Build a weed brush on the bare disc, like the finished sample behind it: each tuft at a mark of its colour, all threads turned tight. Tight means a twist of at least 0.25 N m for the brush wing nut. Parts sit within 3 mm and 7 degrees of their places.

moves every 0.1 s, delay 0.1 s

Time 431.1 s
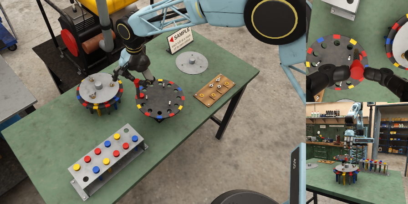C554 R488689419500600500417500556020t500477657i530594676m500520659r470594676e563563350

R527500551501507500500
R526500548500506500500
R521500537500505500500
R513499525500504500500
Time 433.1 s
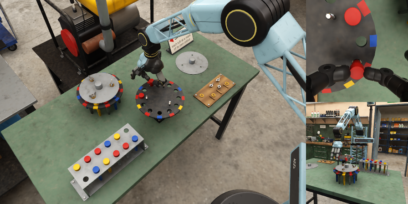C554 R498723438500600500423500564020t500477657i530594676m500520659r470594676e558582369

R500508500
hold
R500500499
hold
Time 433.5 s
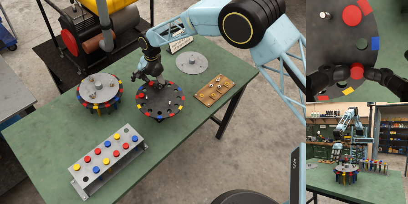C554 R498725438500600500423500564020t500477657i530594676m500520659r470594676e558583369

hold
R500500500t500504499m500493497
R500499500t500499500m500499500
R500497500m500501500
R500494500
R501482500t500499499m500501499
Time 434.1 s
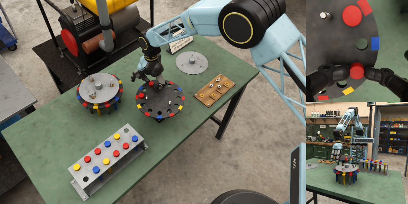C554 R498724438500600500423500564023t500475658i530594676m500522660r470594676e558583369

R499471498i500502499r500502499
R491469486t500495500i500511494m500505500r500511495
R480476471t500494501i500519489m500506501r500520489
R472488459i500520488
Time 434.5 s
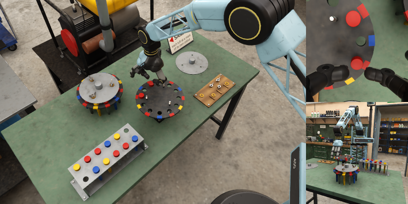C554 R495713433500600500423499564029t500472657i530603672m500525659r470604672e559576363

R469496455i500518488r500515490
R468502454i500513491r500511492
R467502453i500509493m500501500r500509493
R467502452499500500500r500507494
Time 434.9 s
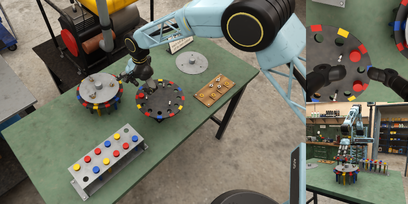C554 R482713415500600501423500564035t500469658i530623659m500528660r470620661e553575353

R468503453
R468504454i500503497r500503498
R467504454
R467504453
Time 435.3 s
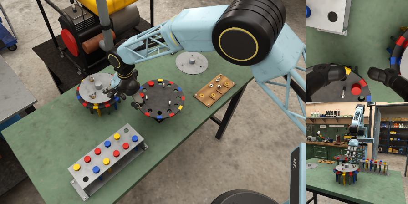C554 R468714396500600500423500564036t500469658i530621660m500528660r470625656e546576344

R468504453
R468505453i500505496
R468504453
R467505453i500503497
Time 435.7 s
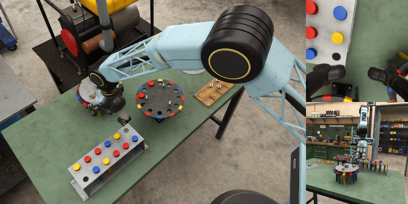C554 R455716377500600500423500564036t500469658i530624657m500528660r470625657e539579334

R468506454
R468507454
R468507454
R468507453
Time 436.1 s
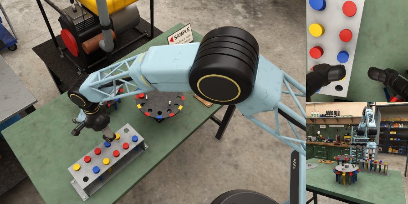C554 R442718358500600500423500564036t500469658i530625657m500528660r470625657e532585324

R468506454
R469507455
R470506458
R477505467
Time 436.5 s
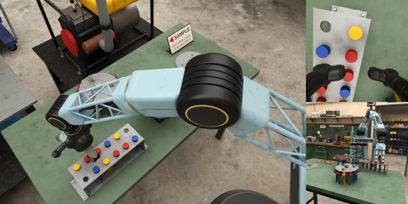C554 R429721340500600500423500564036t500469658i530625656m500528660r470625657e526593315

R485503478
R493501490
hold
hold
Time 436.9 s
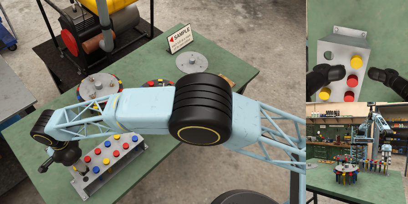C554 R425722334500600500423500564036t500469658i530625656m500528660r470625657e524597312

hold
hold
R501508500
R501517499t500502500m500498500
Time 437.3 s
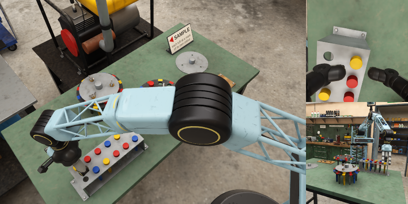C554 R425723334500600500423500563036t500469658i530625656m500528660r470625657e524597312

R501521499t500506500m500495500
R500516499t500509500m500491500
R501509500t500500499m500499500
R501504500t500501499i500497502m500497499r500499501
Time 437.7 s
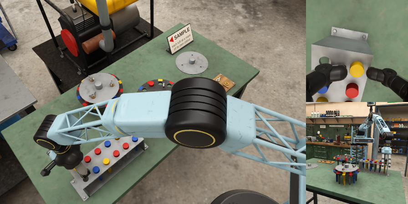C554 R425729334500600500423500563025t500475658i530625656m500523660r470625657e522600312

R500501500t500504497i500493506m500493496r500495504
Rt500508497i500493506m500487494r500491507
Rt500508497i500492506r500492507
Rt500508498i500492506m500489496r500492506
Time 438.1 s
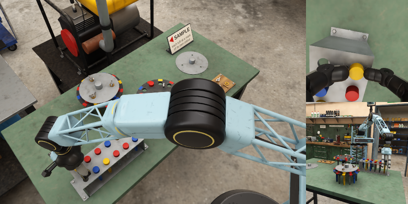C554 R425730334500600500423500564021t500476657i530618662m500520658r470617663e522601312

R500498500i500492506r500492506
R500495500i500492505r500492506
R500484500t500508497i500492505m500488495r500492505
R501470500500501500500i500492505r500493504
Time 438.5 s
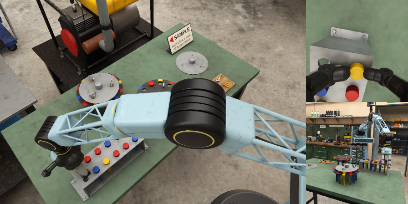C554 R425729334500600500423500564020t500477657i530609668m500520659r470610669e523599312

R501455501500503500500i500492505m500487494r500497502
R500447501500506500500i500492505r500496502
R500444500500508500500i500492504r500495502
R502444501500510499500r500497501
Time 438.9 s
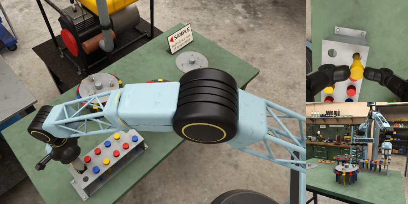C554 R425708334499600500428500569020t500477657i530599675m500520659r470602673e528589310

R508448509500512499500r500496502
R515456520500513499500i500498501r500495502
R525472533500513500500
R532487541500513500500
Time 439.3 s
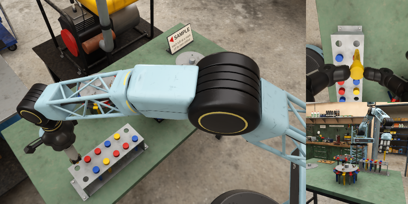C554 R429691339500600500439500579020t500477657i530596676m500520659r470598675e535578311

R535497545500512499500i500499500r500498501e515482512
R535500545500511499500
R535500544500511499500
R535500545500511500500
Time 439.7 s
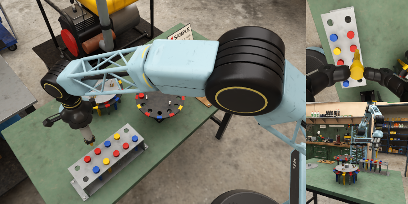C554 R443690357500600500453500588020t500477657i530594676m500520659r470595676e541570317

R535499545500511500500
R535500545500511499500
R534500544500511499500
R535500545500512500500
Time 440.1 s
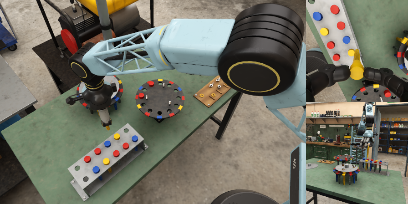C554 R457689375500600500468500595020t500477657i530594676m500520659r470595676e547566324

R535500545500512500500
R535499545500511500500
R535499545500511499500
R535500545500511499500
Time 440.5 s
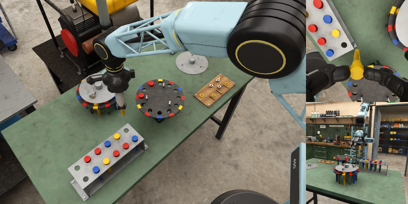C554 R472689393500600500483500599020t500477657i530594676m500520659r470595676e552563331

R534500544500511500500
R535500545501511500500
R536500545501511500500
R535500545500511500500
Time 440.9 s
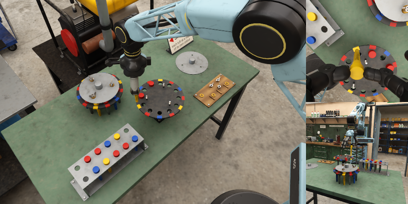C554 R486690411500600500499500600020t500477657i530594676m500520659r470595676e556563339

R534500545500511500500
R534500545500512499500
R534500543500511499500
R532500540500510500500
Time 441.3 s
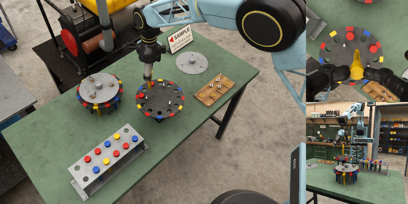C554 R502690431501600499517500599020t500477657i530594676m500520659r470595676e559564348

R525499532501508500500
R516499521501505500500
R506500509
R502500502500501500500
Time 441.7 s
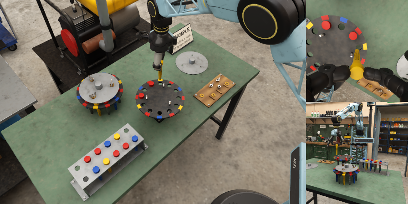C554 R509690440500600500525500597020t500477658i530594676m500520659r470595676e561566353

hold
hold
hold
R500510500
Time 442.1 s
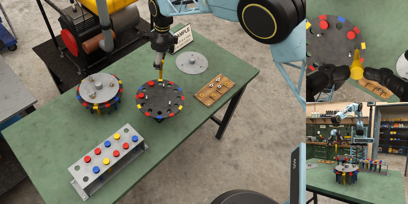C554 R509690441500600500525500597020t500477658i530594676m500520659r470595676e561565353

R501522500
R500536500
R500543500
R500548500
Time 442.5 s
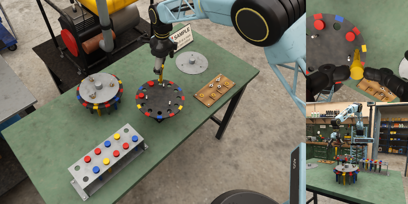C554 R509702441500600500525500597020t500477658i530594676m500520659r470595676e558571356

R500548500
R500543500
R500536499
R500526500
